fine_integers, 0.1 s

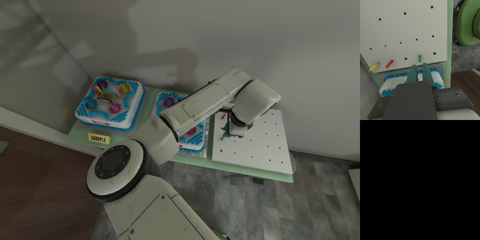R 719 49 89, 0 0 -100, -100 1 0, 16. Base. Head 10 64. Camera 503 206 579, 43 8 -90, 17 -99 0
71867,4899,8871,22135,-22271,-14,1621,0,0,0,1728,11164

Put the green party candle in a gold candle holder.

71728,4556,7757,22135,-22255,12,1621,0,-1,-1,1726,11163
